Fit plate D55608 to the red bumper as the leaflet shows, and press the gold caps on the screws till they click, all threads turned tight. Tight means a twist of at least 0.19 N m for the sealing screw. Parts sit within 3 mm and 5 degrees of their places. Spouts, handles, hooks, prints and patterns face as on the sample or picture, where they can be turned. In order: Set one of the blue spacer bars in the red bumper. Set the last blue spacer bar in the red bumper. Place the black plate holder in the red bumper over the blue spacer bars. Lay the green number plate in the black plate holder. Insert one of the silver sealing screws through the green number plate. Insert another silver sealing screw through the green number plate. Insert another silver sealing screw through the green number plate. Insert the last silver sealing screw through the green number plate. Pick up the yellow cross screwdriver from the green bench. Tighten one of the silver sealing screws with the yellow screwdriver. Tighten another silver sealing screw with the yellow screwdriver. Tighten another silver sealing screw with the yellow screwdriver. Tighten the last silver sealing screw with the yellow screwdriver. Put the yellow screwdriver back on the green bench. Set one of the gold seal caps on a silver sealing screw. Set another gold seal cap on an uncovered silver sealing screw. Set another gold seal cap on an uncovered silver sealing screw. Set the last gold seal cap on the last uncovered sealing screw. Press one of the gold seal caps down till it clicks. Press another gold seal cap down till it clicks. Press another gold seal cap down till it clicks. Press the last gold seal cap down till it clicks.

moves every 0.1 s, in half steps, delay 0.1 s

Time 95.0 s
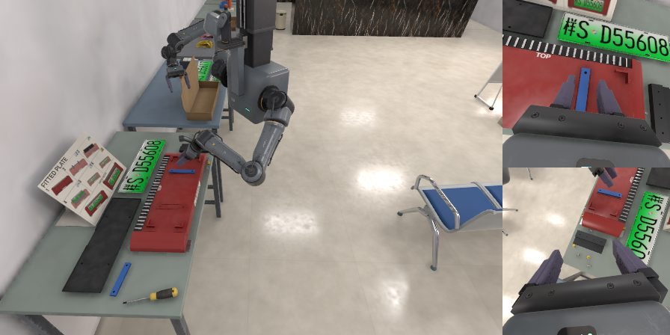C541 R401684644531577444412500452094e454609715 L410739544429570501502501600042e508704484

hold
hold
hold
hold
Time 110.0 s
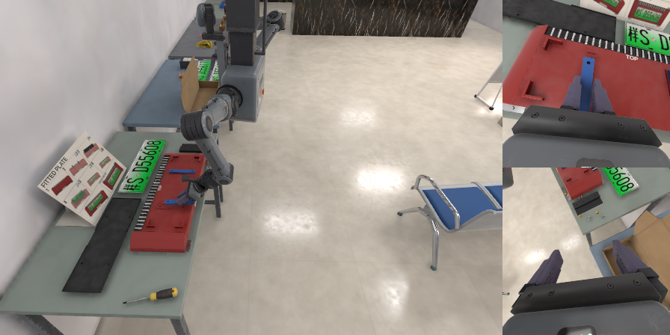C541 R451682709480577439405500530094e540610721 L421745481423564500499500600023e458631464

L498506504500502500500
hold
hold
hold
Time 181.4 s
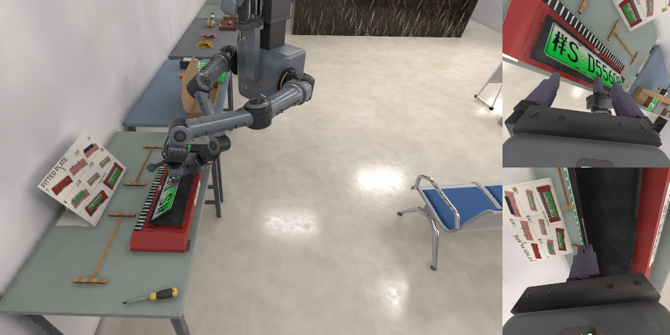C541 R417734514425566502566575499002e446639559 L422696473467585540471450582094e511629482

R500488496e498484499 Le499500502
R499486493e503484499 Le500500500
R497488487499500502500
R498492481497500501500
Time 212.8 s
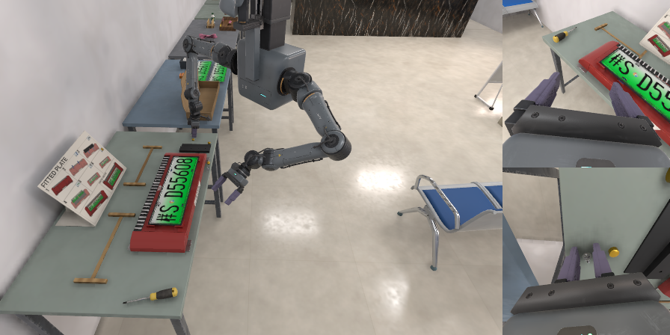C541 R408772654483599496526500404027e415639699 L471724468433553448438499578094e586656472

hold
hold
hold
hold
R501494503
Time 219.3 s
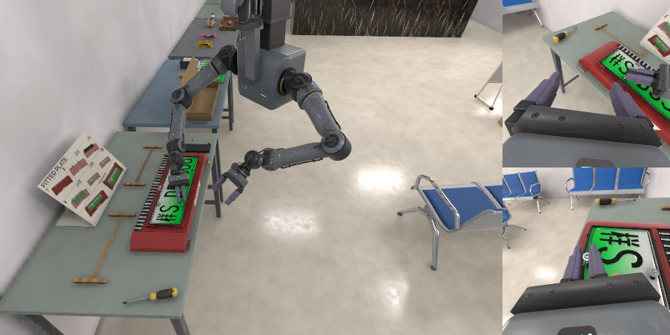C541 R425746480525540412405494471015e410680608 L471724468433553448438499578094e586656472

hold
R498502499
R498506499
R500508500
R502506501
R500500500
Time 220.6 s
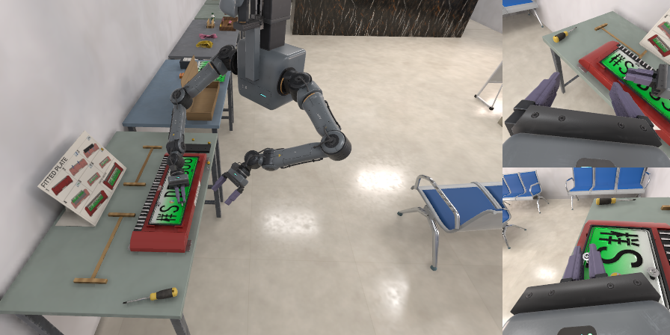C541 R425747480525540412405494471015e410680607 L471724468433553448438499578094e586656472

R499494502
R499494502
R501498503
R502502501
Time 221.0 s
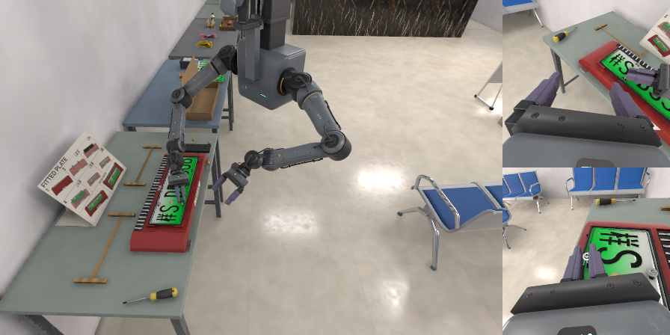C541 R425746480525540412405494471015e409680608 L471724468433553448438499578094e586656472

R502506501
R502508501
R502508501
R500508500
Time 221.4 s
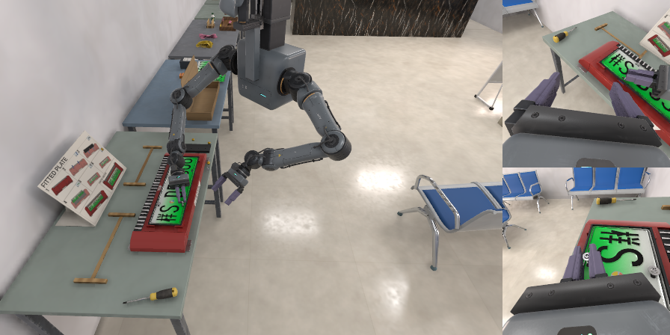C541 R425747480525540412405494471015e410680608 L471724468433553448438499578094e586656472

R500510500
R500510500
R500508500
hold
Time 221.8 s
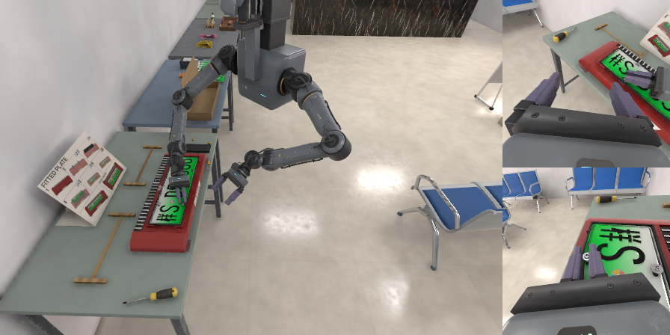C541 R425749480525540412405494471015e411681607 L472724468433553448438499578094e586656472

hold
hold
R500500500500500500511
hold
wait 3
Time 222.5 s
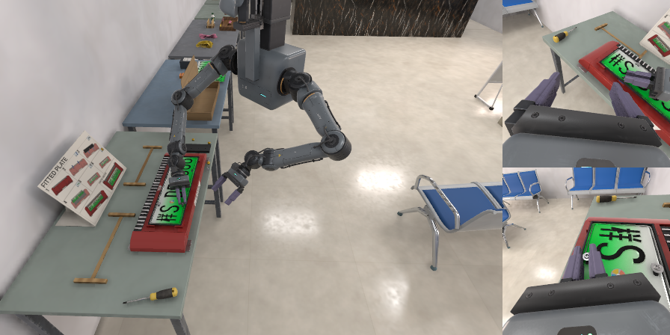C541 R425750480525540412405494471019e411682607 L471724468433553448438499578094e586656472

hold
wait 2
R499494502
R500486504500500500511
R500476509501498503500
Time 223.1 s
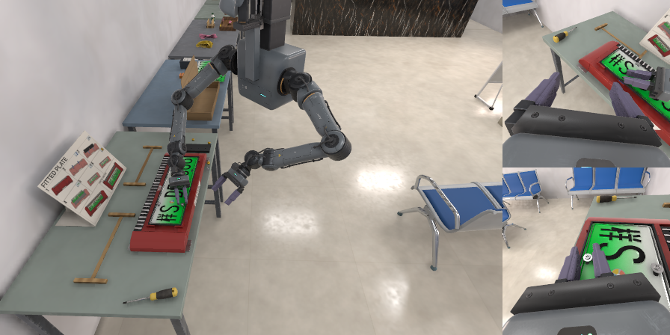C541 R425749481525540412405494471026e411681607 L472724468433553448438500578094e586656472

R499468515504498506500
R504464531507494513500
R511466550510490521500
R515472572516484530500
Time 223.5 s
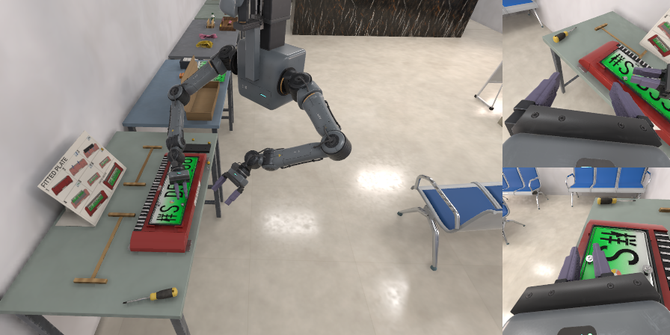C541 R426743485525544413406490468033e405676612 L472724468433553448438499578094e586656472

R520482589521480538500
R524490599524474541500
R526496605526472542500
R525500606529470541500
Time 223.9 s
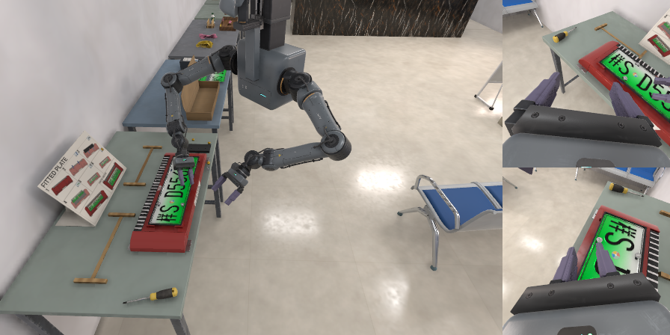C541 R430738503522562424417472453037e396663622 L471724468433553448438499578094e586656472

R527504607529466539500
R525508606529464537500
R524514608529462535500
R524520608531460531500e496460491
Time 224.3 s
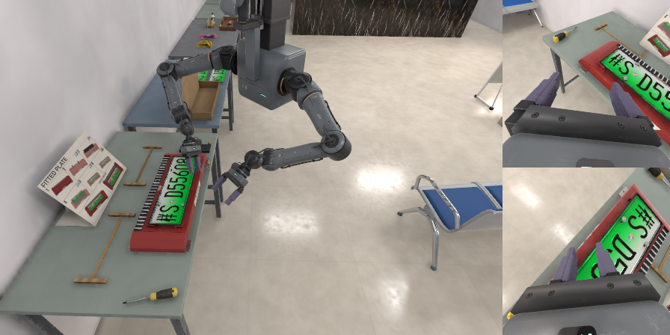C541 R435738527516581444442462428037e392651627 L471724468433553448438499578094e586656472

R523526606530460529500e497464483
R521538600531458527500
R521550596533458523500
R519560583532458521500
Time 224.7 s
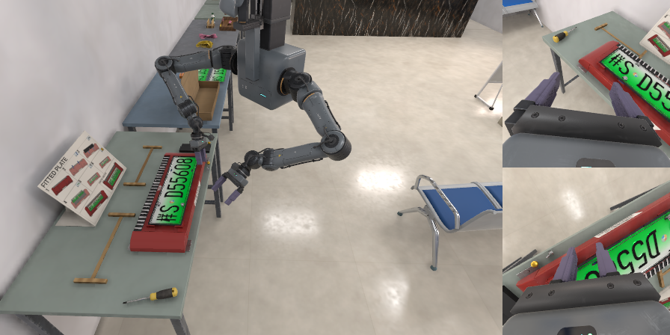C541 R440744550510594467475471408037e391644625 L471724468433553448438499578094e586657472

R516566571531460518500
R511562555529464514500
R507554539524472510500
R503540521517480506500
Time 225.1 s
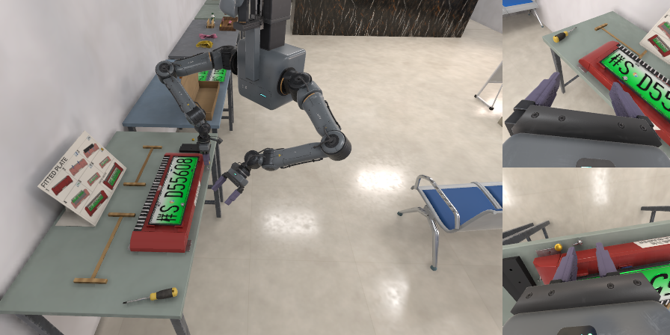C541 R443758566503600491507491401037e395647613 L472724468433553448438500578094e586656472

R502524510509488504500
R500510504504496502500
hold
hold
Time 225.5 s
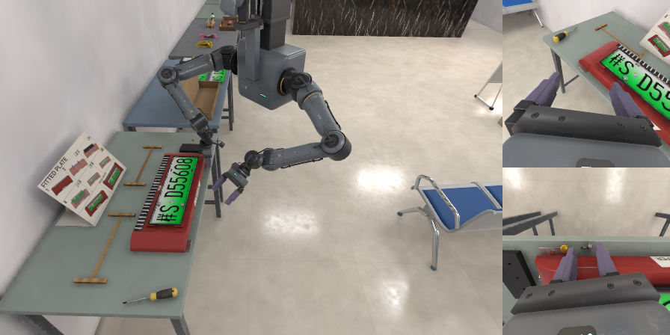C541 R444764569500600500517500402037e397650607 L472724468433553448438500578094e586656472

hold
R501500498
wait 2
R498506499500500500497
R498514499500500500497
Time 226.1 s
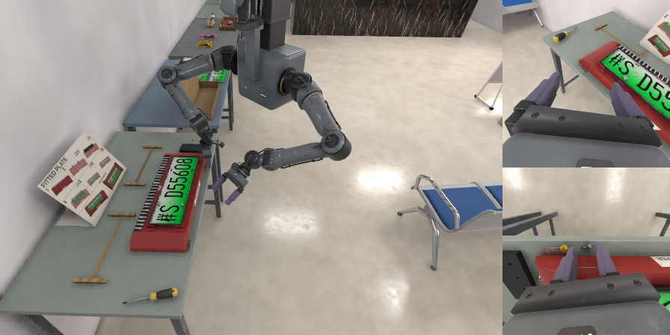C541 R444764569500600500517500401037e397650607 L471724468433553448438499578094e586656472

R497522501
R499528502
R499528502
R500524500
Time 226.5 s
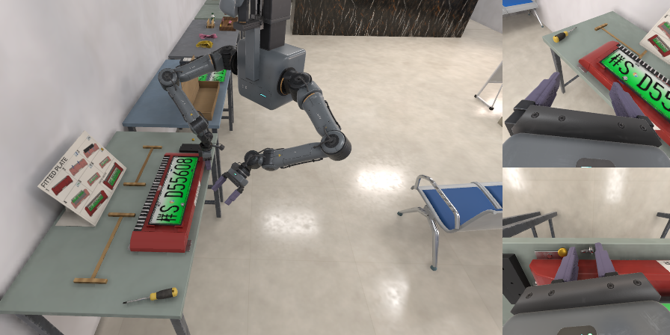C541 R443769569500600500517500401034e398653607 L471724468433553448438499578094e586656472

R500518500
R500510500
hold
R500500500
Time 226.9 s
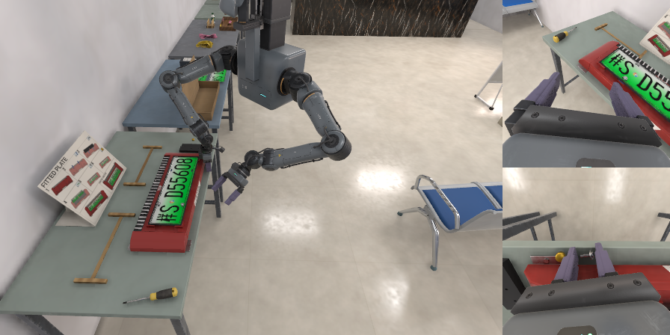C541 R443772569500600500517500401034e399656606 L471724468433553448438499578094e586656472

hold
hold
R500500500501500498466
hold
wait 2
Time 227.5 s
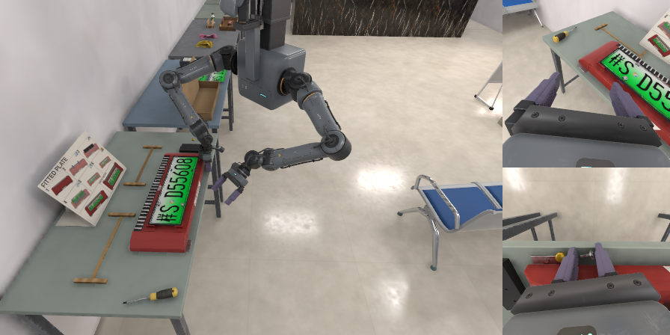C541 R443772569500600500517500402034e399656607 L471724468433553448438499578094e586656472

hold
hold
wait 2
R500492500
R500480500
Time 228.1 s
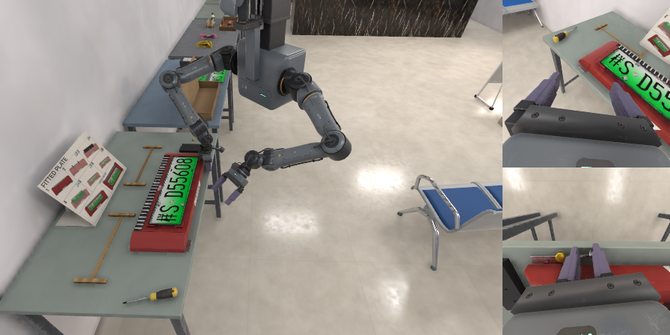C541 R443772569500600500517500401025e399656607 L471724468433553448438499578094e586656472

R497464505
R495450511500504500500
R491436522500510500500
R486424533502512501500
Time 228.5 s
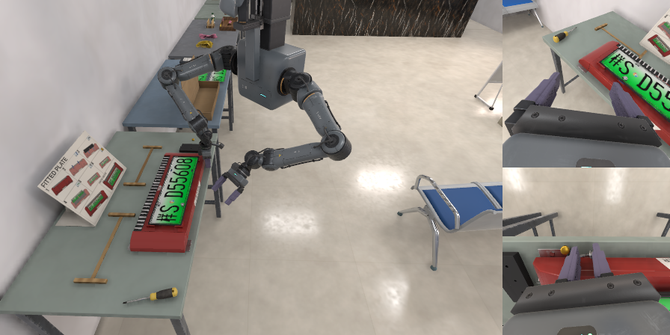C541 R443765570500600500516500401025e397651609 L472724468433553448438499578094e586656472

R477422546502516501500e474440556
R471426557500518500500e477440573
R461438565500520500500
R452450570500520500500
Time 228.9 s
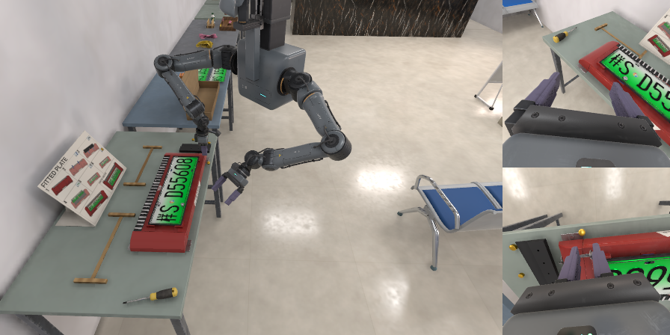C541 R438748580500600500504500400025e391639622 L471724468433553448438499578094e586656472

R440466571501520498500e494492636
R429480570503520499500e506504635
R420494565502520501500e514500619
R414506555499520502500
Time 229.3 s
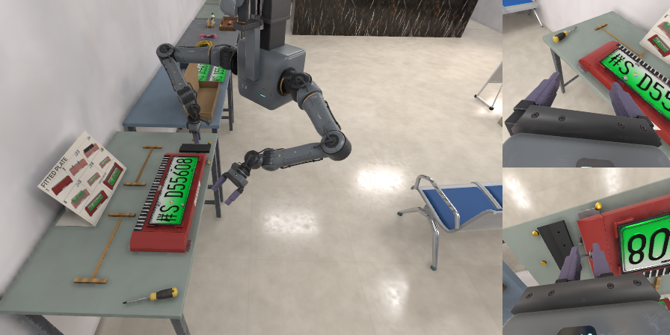C541 R425740595501600500489500401025e390635650 L471724468433553448438499578094e586657472

R412520545500520500500
R411532538502520501500
R415546531502522501500
R420558525499522502500
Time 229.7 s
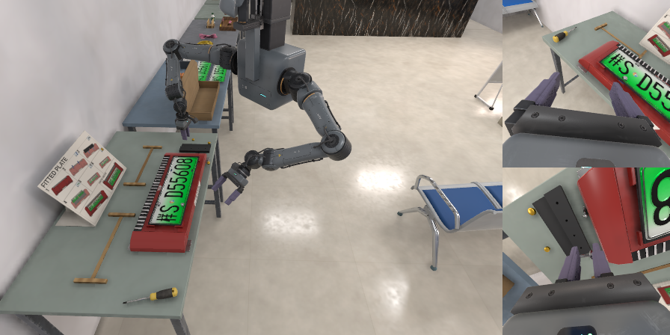C541 R406744606501600501474501404025e394636667 L472724468433553448438499578094e586656472

R428568518499520502500
R436576515499518502500
R448576510499518502500e491524469
R461568507500516500500
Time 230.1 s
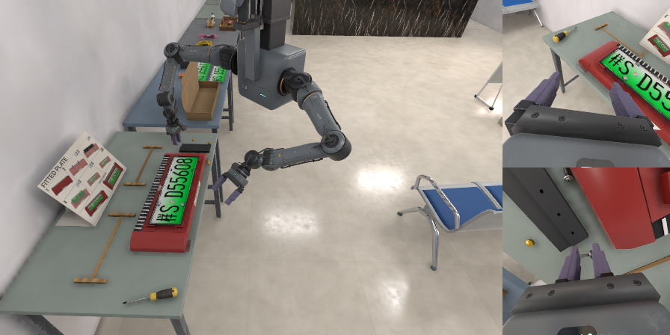C541 R389758610500600501459501409025e394641666 L471724468433553448438499578094e586656472

R474554503500510500500
R487538500499508502500
R496522500
R499510502
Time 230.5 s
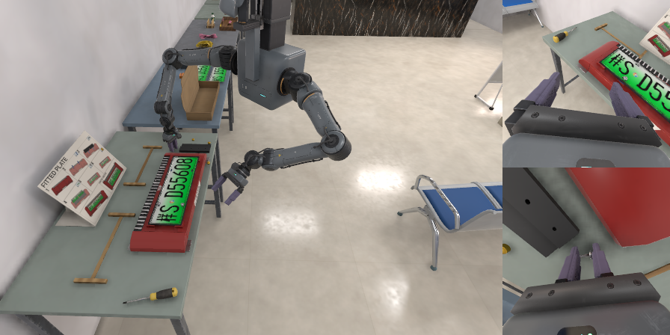C541 R383771611500600500451500413025e393646660 L471724468433553448438500578094e586657472

hold
hold
hold
R500500500500500500514
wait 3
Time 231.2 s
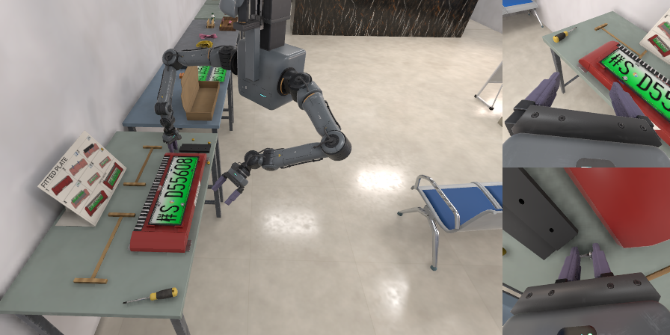C541 R383772611500600500450500413025e393647660 L471724468433553448438499578094e586657472

hold
hold
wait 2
R500496500
R500490500500502500491
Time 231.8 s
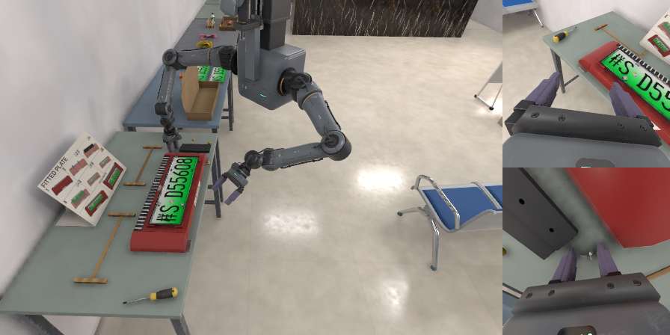C541 R383772611500600500450500413039e393647660 L471724468433553448438499578094e586657472

R499484497501510498500
R497482496503520499500
R496484498504534500500
R497486496505548498500
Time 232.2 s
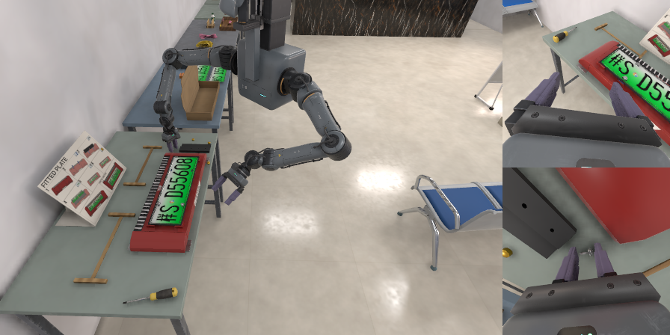C541 R383769611500600501443501418030e393646661 L471724468433553448438499578094e586657472

R496490496507560499500
R495496493511570501500
R495498493511574501500
R495498493510574503500e496508473
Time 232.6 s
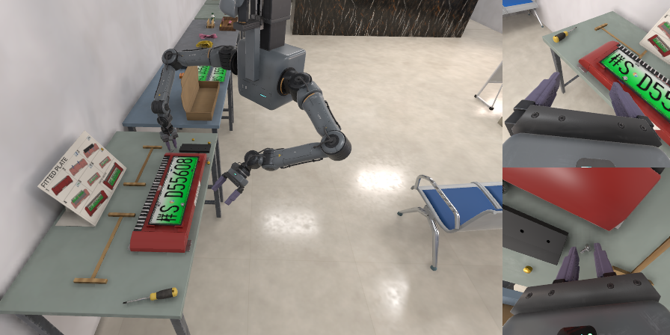C541 R382767610502600506414505450030e393647658 L471724468433553448438499578094e586657472

R494496495511572505500e496506473
R495496493511570505500e496508476
R496498496511564505500
R497500496509554504500
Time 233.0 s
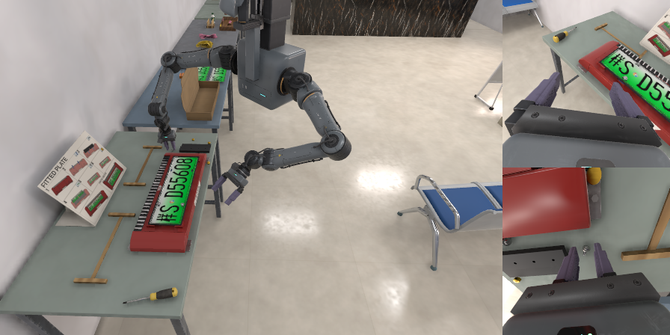C541 R381766608504599513400504503030e392648653 L471724468433553448438500578094e586656472

R497500496507540504500
R498500499505524503500
R500500500502512501500
hold
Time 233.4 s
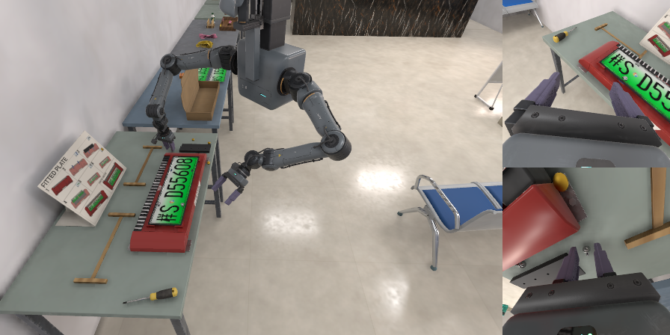C541 R380766608506598516406500534030e392650650 L471724468433553448438499578094e586656472

hold
hold
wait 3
R500504500500500500497
R500510500
